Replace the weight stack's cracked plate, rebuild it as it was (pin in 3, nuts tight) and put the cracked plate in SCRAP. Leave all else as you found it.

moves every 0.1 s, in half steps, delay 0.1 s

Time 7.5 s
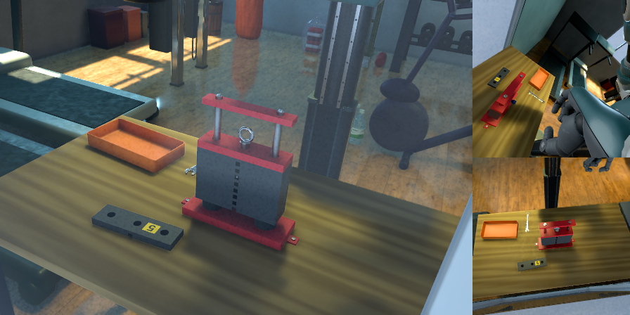C529 R557532447500600500419500559014t517526606i518567608m506544574r490540566l479539560e510468473

R417558507500606500500t500503500
R417556507500606500500i500499500
R417556507500606500500i500498499
R416556505501606502500t501506498i501492497m500500498r500500498l500500498
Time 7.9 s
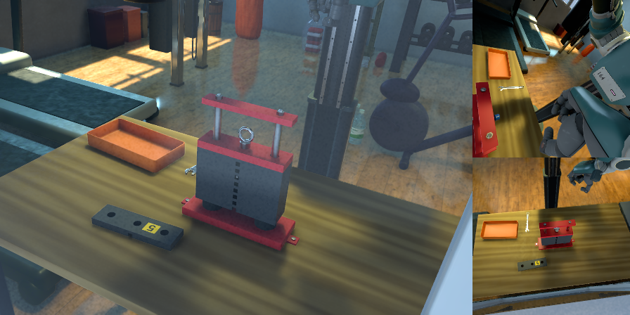C529 R539545448500600500484500599014t517526606i518566608m506544574r490541566l479539560e489480477

R417554503500606500500t500501500i500499500m500500501r500499500l500499500
R420552501500606500500t500504499i500497499m500500499r500500499l500500499e411526580
R425550500500606500500t500499501i499504502m500500501r500500501l500500501e421522585
R431548499498606501500
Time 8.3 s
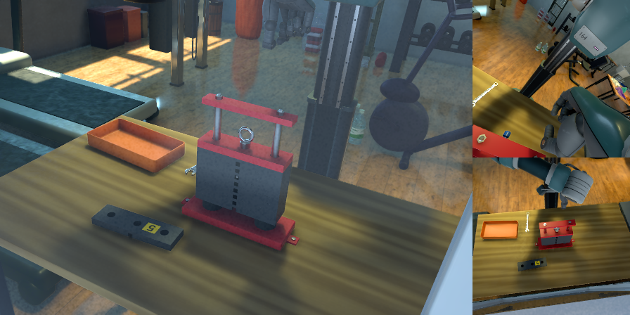C529 R520557449500600501559499581009t517529606i518563607m506544574r490540566l479539559e468487492

R436546495498604501500m500500501
R441542492500604500500i500501500
R450540491500602500500
R459538491500594500500
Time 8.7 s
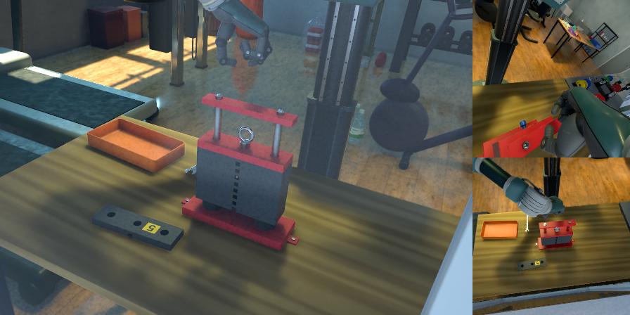C529 R505567448500600500599500515011t517528606i517565608m506544574r490540566l479539560e454491511

R469532491498580501500
R480524491498562501500e487504539
R490520495498542501500e492508524
R496520498500524500500
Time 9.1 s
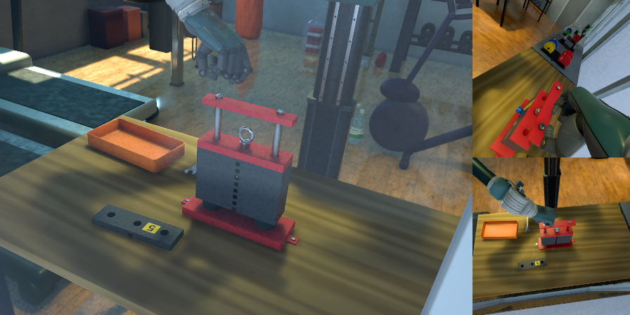C529 R497574446500600500590500457011t517528606i518566608m506544574r490540566l479539560e450492523

R500516500500510500500
hold
hold
hold
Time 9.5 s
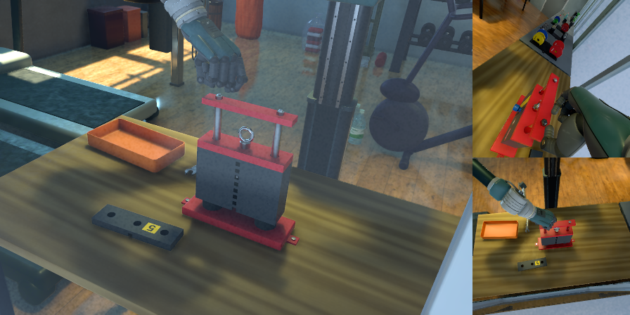C529 R496578445500600500585500447011t517528606i518566608m506544574r490540566l479539560e449493524

hold
hold
R506498501
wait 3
R501508506499500503500
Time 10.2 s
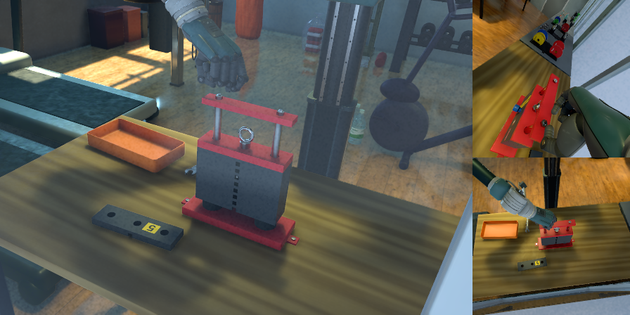C529 R497578445500600500585500447011t517528606i518566608m506544574r490540566l479539560e449493524

R501516509e495516508
R501520509e496522505
R501518506e496522505
R503512501e499516498
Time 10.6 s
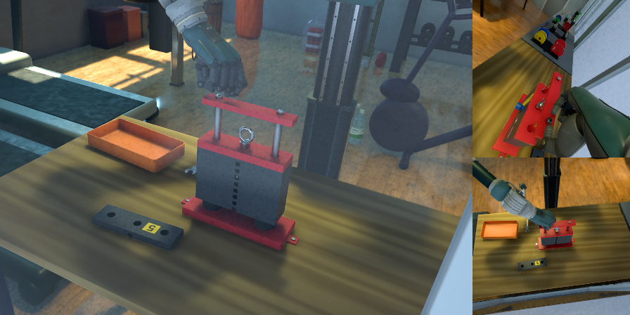C529 R496581447499600500585501447011t517528606i518566608m506544574r490540566l479539560e449495525

Re498510501
hold
R504498502
Rt500502500i500497500
R503498501500498500500t500505500i500495500
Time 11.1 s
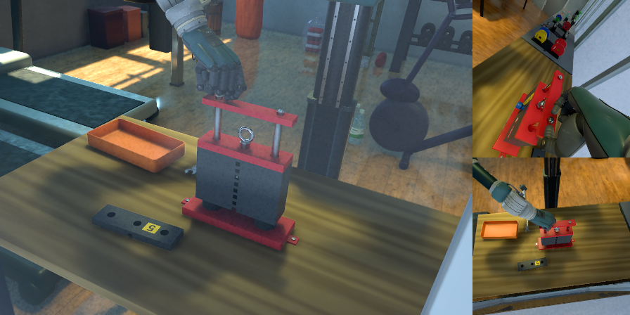C529 R496582447499600500585501447011t517528606i518566608m506544574r490540566l479539560e449497525

R503498501500496500500
R504500500500494500500i501495500
R506500501500492500500i501495500
R504498502501490502500t500501500i501495500
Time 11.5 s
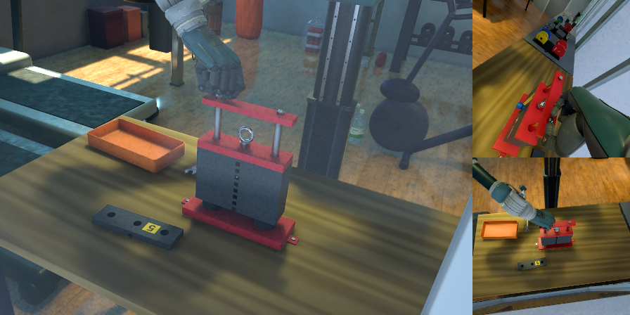C529 R496582446499600500586501449004t517533606i518561608m506544574r490540566l479539560e449497525

R501498502500490500500t500502500i500495500
R501500502500488500500t500503500i500500499
R501500502500486500500t500499500i500498499
R501500502500478500500t500503498i501494497m500500499r500500499l500500499
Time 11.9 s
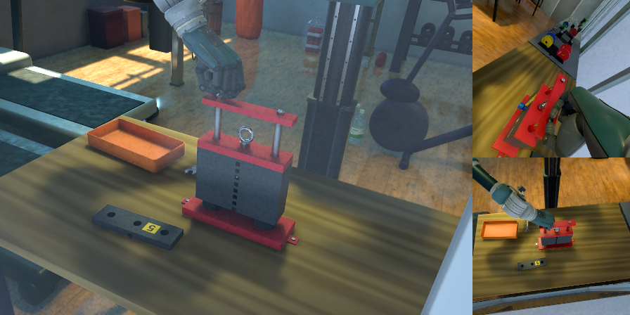C529 R497582447499600500590501456002t517534607i518558609m506544574r490540566l479539560e449498524

R503500501498468501500t501507496i502490495m500500497r500500497l501500497
R504500502499448503500t501510495i502488493
R504500502501428502500m500500497r500500497l501501497
R504502502501408502500i502487493m500500497r500500497l501500498
